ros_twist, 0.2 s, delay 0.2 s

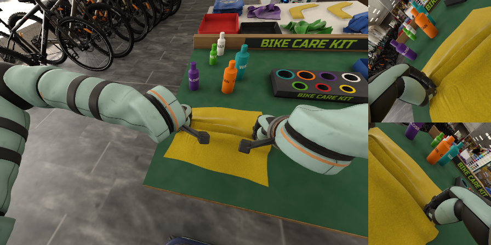R 498 -100 11, 0 0 -100, 100 -1 0, 0, tips 13 50 97, 18 38 101, 5 35 100. L 504 96 13, 1 0 -100, -100 1 -1, 0, tips 15 -42 100, 18 -51 105, 3 -55 103. Base. Camera 272 21 358, 58 20 -79, 21 -97 -9

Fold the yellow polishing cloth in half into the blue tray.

right_twist: {linear: {x: 0.005, y: 0.005, z: 0.045}, angular: {x: 0.00, y: 0.00, z: 0.00}}
right_gripper: {position: 0.000}
right_thumb: {thumb_x: -0.008, thumb_y: -0.045, thumb_z: 0.032}
right_index: {index_x: 0.004, index_y: 0.026, index_z: 0.016}
right_middle: {middle_x: 0.001, middle_y: 0.014, middle_z: 0.007}
left_twist: {linear: {x: -0.001, y: 0.002, z: 0.034}, angular: {x: 0.00, y: 0.00, z: 0.00}}
left_gripper: {position: 0.000}
left_thumb: {thumb_x: 0.000, thumb_y: 0.000, thumb_z: 0.000}
left_index: {index_x: -0.003, index_y: 0.006, index_z: -0.004}
left_middle: {middle_x: 0.003, middle_y: 0.005, middle_z: -0.001}
cmd_vel: {linear: {x: 0.000, y: 0.000}, angular: {z: 0.00}}
